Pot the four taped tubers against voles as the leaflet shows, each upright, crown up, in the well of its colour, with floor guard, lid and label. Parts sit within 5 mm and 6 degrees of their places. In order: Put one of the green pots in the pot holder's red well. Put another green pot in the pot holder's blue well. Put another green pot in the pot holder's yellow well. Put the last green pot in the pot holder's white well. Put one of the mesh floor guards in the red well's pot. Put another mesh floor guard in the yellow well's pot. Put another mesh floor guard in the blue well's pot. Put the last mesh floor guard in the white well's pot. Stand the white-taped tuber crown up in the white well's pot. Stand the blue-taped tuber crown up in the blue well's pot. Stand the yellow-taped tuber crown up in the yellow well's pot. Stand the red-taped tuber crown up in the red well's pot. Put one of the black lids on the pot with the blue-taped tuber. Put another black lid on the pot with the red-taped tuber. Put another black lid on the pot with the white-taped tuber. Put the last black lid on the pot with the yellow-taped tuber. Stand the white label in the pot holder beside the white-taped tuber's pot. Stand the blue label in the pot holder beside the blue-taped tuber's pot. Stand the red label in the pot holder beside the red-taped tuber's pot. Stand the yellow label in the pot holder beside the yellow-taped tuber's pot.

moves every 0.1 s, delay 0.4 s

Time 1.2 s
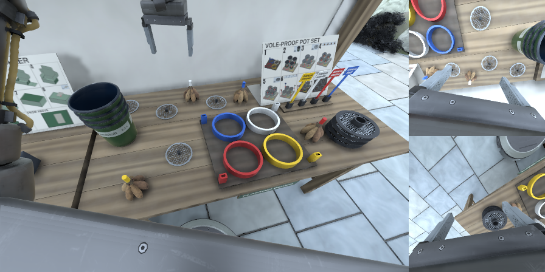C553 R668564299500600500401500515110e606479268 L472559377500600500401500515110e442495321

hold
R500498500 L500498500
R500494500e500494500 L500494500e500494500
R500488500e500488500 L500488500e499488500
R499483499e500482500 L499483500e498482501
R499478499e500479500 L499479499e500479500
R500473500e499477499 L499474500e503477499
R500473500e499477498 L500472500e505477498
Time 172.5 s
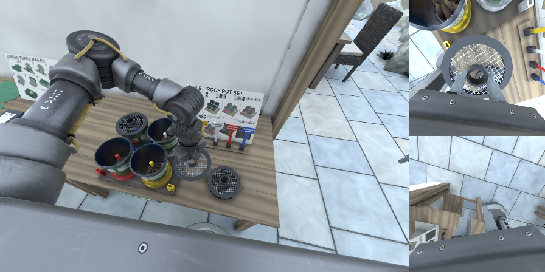C553 R653609301500600500528500404026e596519310 L482641324501600500577499564043e430547342

L445489509e443489474
L446489509
L445490509
L446491509e453492465
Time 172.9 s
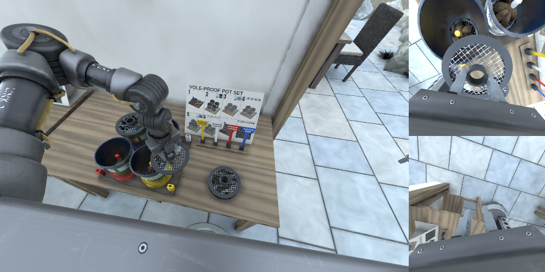C553 R653609301500600500528500404026e596519310 L459636327500600500577500564043e405543337

L446492509e458490464
L446494509e461496463
L446498509e464505464
L446502509e469509466
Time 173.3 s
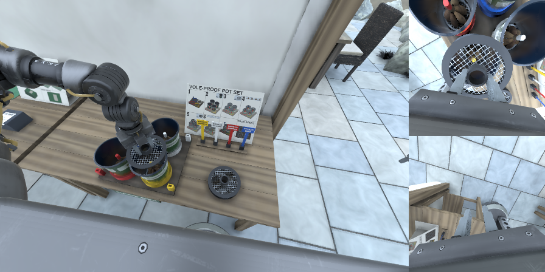C553 R653608301500600500528500404026e596518310 L436631331501600500577500564043e380539324

L449509509e475512471
L457518508e481515478
L473522505e490515489
L488522502
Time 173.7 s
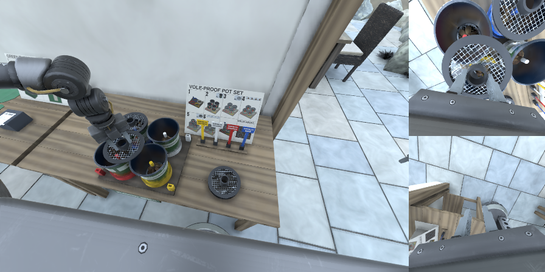C553 R653608301500600500528500404026e596518310 L413629335501600500577500564043e363538309

L498514501
hold
hold
L500499500
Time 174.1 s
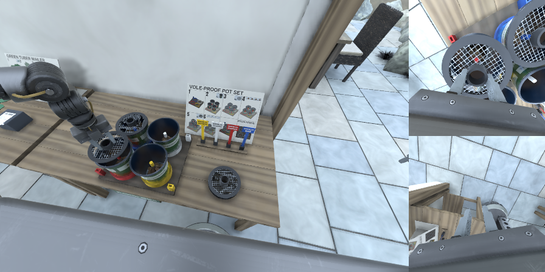C553 R654608301500600500528500404026e597518310 L395635338501600500576500564043e355544299

L500501500
L500508500
L501514499
L501515499
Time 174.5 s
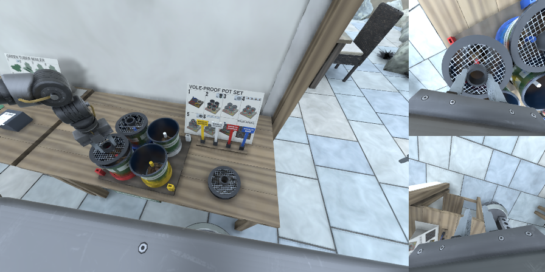C553 R653608301500600500528500404026e596518310 L394639338500600500576500564043e355546299

L501513500
L500507499
L500502499
hold
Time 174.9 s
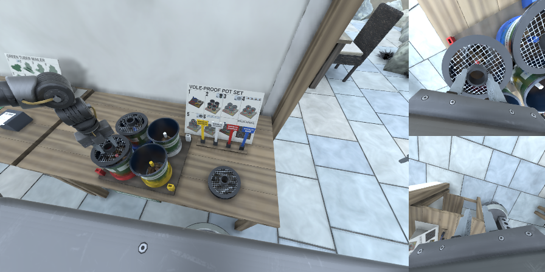C553 R653608301500600500528500404026e596518310 L394642338500600500576500564043e355547300

hold
L500501500500500500515
L500501500500500500513
hold
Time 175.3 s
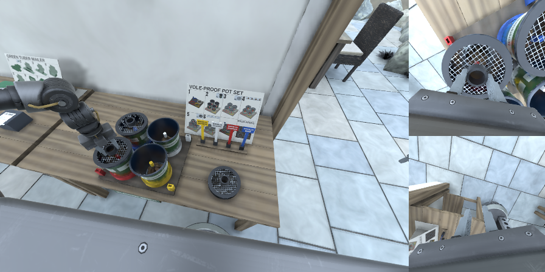C553 R653608301500600500528500404026e596518310 L395645338500600500577500564043e356548301

hold
L500493500
L500481499
L506472498500500500506
L516468497500501500500
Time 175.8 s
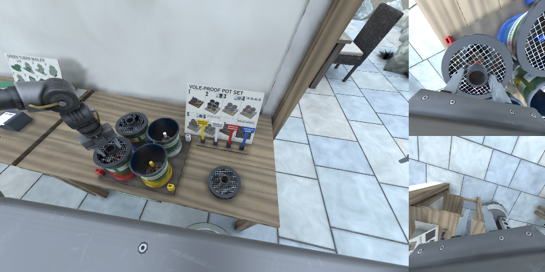C553 R653608301500600500528500404026e596518310 L395645338500600500577500564056e356549301

L530473496500502500500
L544483494500503500500e520484524
L553494491500503500500e529485533
L555501491500503500500
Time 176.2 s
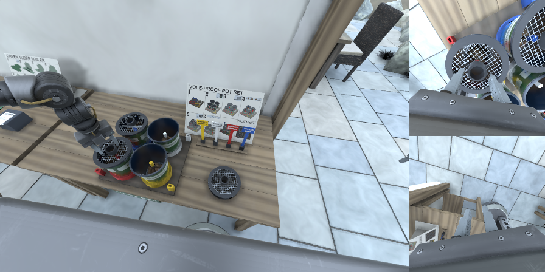C553 R653608301500600500528500404026e596518310 L396639338500600500577500564056e355546300

L555506491499503500500
L554508491499503499500
L554510490500503499500
L554511490500503500500
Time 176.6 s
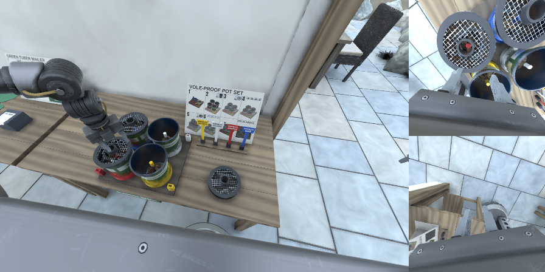C553 R653608301500600500528500404026e596518310 L412631335500600501579500562062e363540309

L554512491500504500500e554505532
L554513491500504499500e556506527
L554513491500503499500
L553512491500503500500
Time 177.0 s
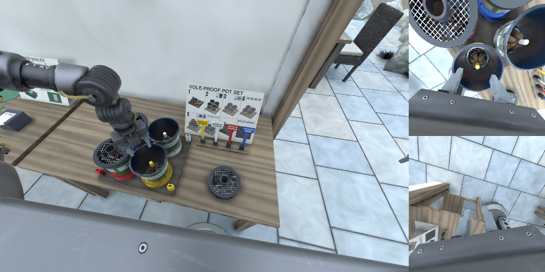C553 R653608301500600500528500404026e596518310 L435634331500600500581500558062e381540325

L554512491500503500500
L553513491500503499500
L552514491500503499500e555511506
L552515491500503500500
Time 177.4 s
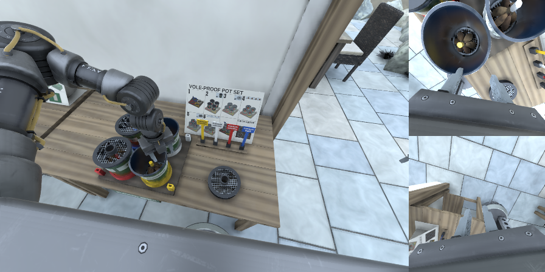C553 R653608301500600500528500404026e596518310 L458639327500600500584500554062e405542337

L552516491500503500500
L552518491500503499500
L551520491501503499500
L550523491501503499500
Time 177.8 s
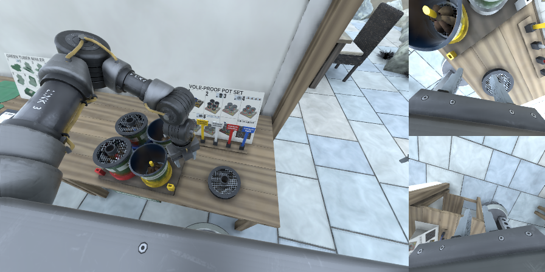C553 R653608301500600500528500404026e596518310 L481645324500600500587500550062e430548342

L546527492500503500500
L540532494500503500500
L529533496
L515530498501501499500e517520490
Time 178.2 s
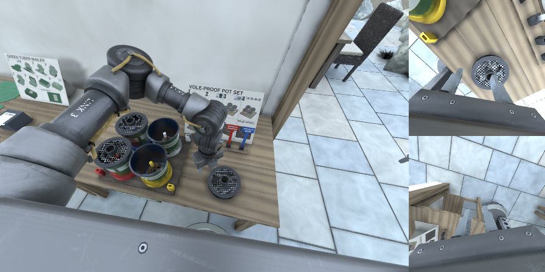C553 R653608301500600500528500404026e596518310 L503653320500600500589500546062e453556340

L504521500
hold
hold
hold
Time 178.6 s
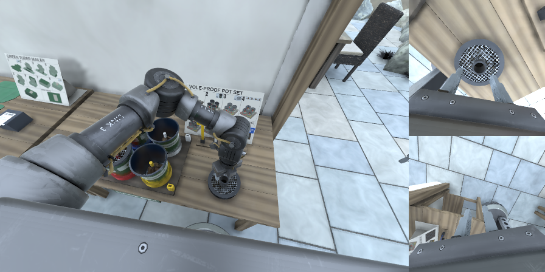C553 R653608301500600500528500404026e596518310 L521666317499600499590501543062e470567334

L500500500
L500504500
L500510500
L499515500
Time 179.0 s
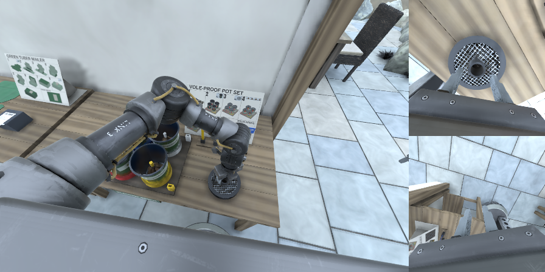C553 R653608301500600500528500404026e596518310 L522671317500600500591500542062e472570332

L499517500
L500516501e499518496
L500512500e497517497
L499508500500500500466e497512498
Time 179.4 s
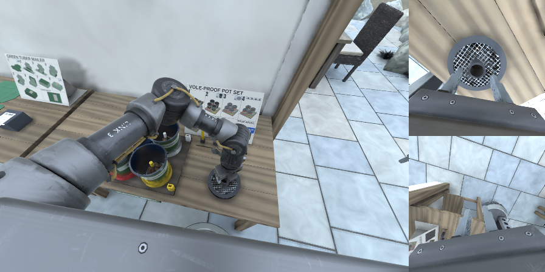C553 R653608301500600500528500404026e596518310 L522673317500600500590500543062e472572332

hold
L500501500
hold
hold
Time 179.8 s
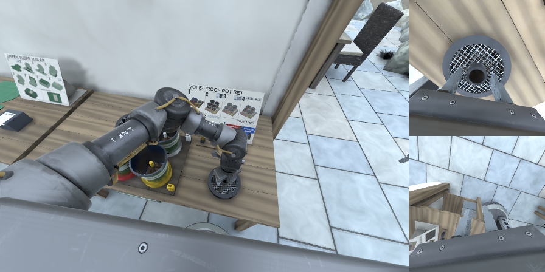C553 R653608301500600500528500404026e596518310 L522680317500600500591500542062e472578331

hold
hold
hold
L499487500
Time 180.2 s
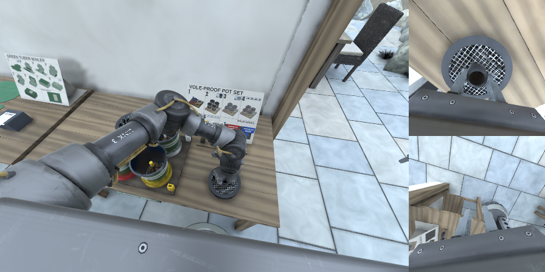C553 R653608301500600500528500404026e596518310 L522681317500600500591500542041e472580330

L498473501
L490461507
L481457513
L471458520
L465463524
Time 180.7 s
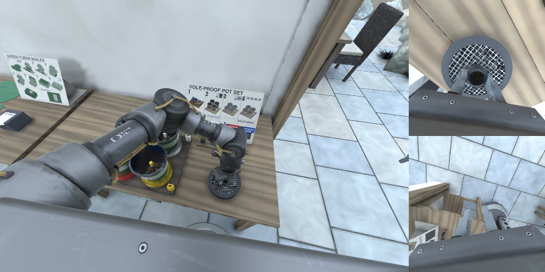C553 R653608301500600500528500404026e596518310 L522677317500600500591500542040e471578331

L461468527
L460470528e457472511
L460473529e456474508
L459475529e456476504
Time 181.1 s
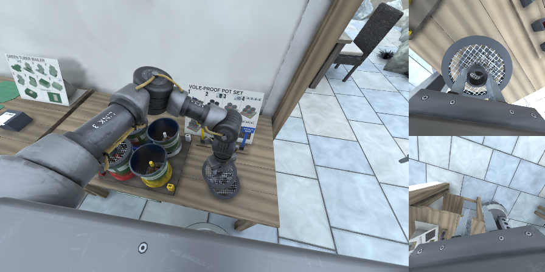C553 R653608301500600500528500404026e596518310 L513660323501600500591499542040e462566337

L458477530e457479501
L457478530e456480499
L456478531e458479496
L456480530e461482494
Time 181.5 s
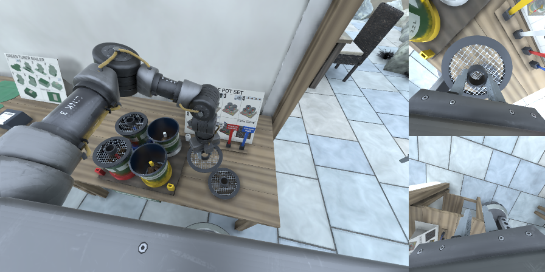C553 R653608301500600500528500404026e596518310 L496647336500600500591500542040e443554342

L456481531
L456482531
L455486531
L455490532
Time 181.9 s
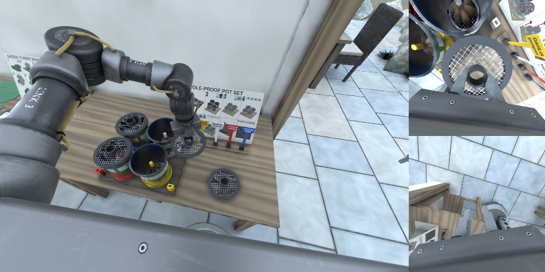C553 R653608301500600500528500404026e596518310 L477638348500600500591500542040e424545341

L459500530
L465510525
L477518516
L490520507
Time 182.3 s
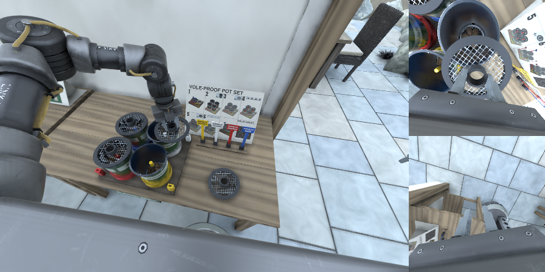C553 R653608301500600500528500404026e596518310 L458631362500600500591500542040e409540338

L498513501
hold
hold
L500500500
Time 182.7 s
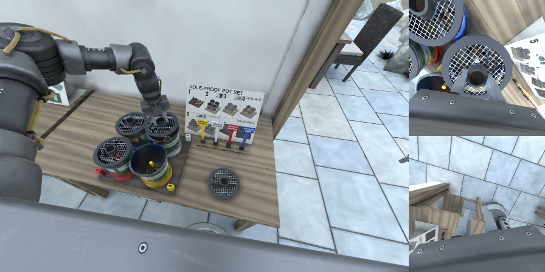C553 R654608301500600500528500404026e596518310 L446636371500600500591500542040e402542336

hold
L500501500
L500508501
L500515501
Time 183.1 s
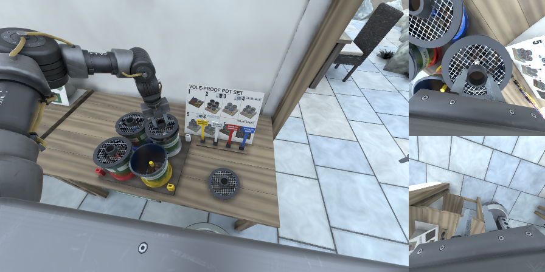C553 R653608301500600500528500404026e596518310 L446638371500600500591500542040e402545336

L499517501e504507502
L499513501
L500507500
hold
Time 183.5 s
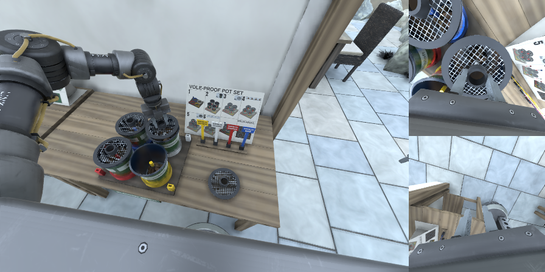C553 R653608301500600500528500404026e596518310 L446641371500600500591500542040e402545337

hold
hold
L500501500500500500516
hold
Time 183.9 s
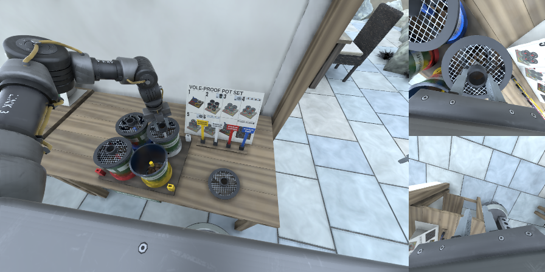C553 R653609301500600500528500404026e596519310 L445646372500600500591500542040e403548337

hold
hold
L500498500
L500488499
L501477499500500500506
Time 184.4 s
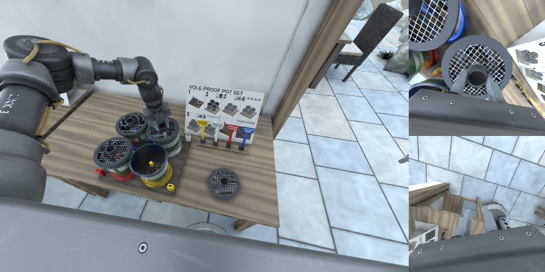C553 R653609301500600500528500404026e596519310 L446646372500600500591500542047e403548337

L506471496500501500500
L513471490500502500500
L526480481500504500500
L537493474499505500500
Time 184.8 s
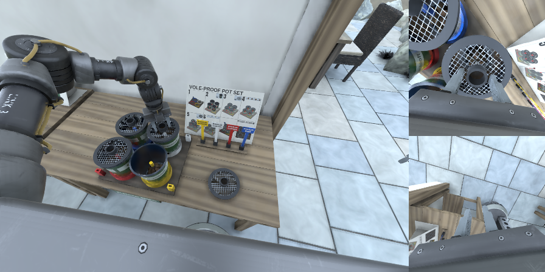C553 R653609301500600500528500404026e596518310 L445644371500600500591500542056e403547337

L542503470499506500500
L543509469500506500500
L542513470500506500500e533507508
L541516470499506500500e535510508
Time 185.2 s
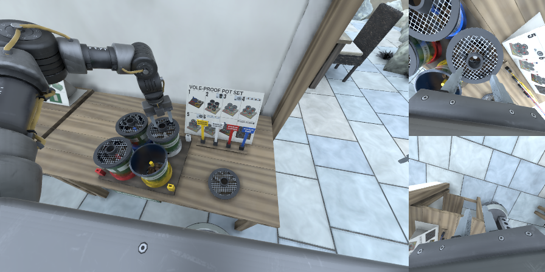C553 R653609301500600500528500404026e596518310 L451633367500600500592500540062e404541337

L540517471500506500500e538512506
L541518470500506500500
L540519471500506500500
L541519471500506499500
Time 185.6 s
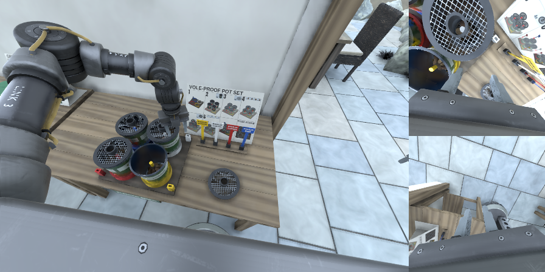C553 R653609301500600500528500404026e596518310 L469636354500600500595500531062e416543340

L539522471500506499500
L539523472500506500500
L539524472500506500500
L538525473500506500500
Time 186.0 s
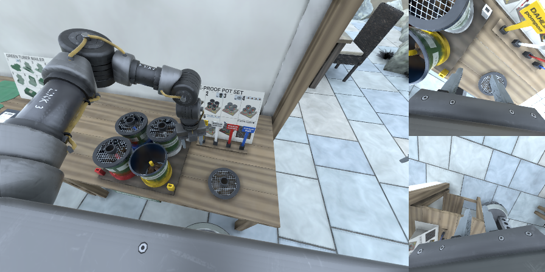C553 R653608301500600500528500404026e596518310 L487643342499600500597501523062e432548342

L536527474500505500500e542521488
L534530475500505500500e540522486
L530535478500505499500e534526485
L524537482500504499500
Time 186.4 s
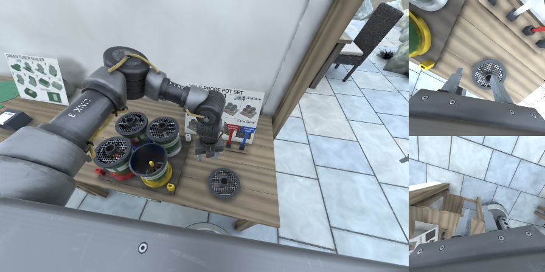C553 R653608301500600500528500404026e596518310 L504653330500600500599500514062e451557341

L515531489
L506524495
L501514499
hold
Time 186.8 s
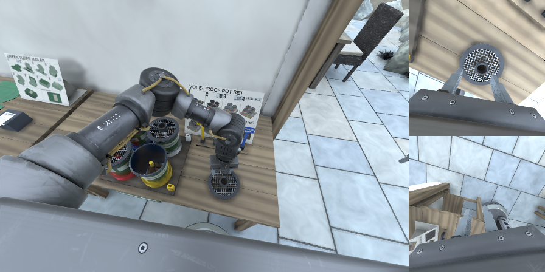C553 R653608301500600500528500404026e596518310 L518667320499600500600501506062e467568335

hold
hold
L500510501
L499520502e499518495
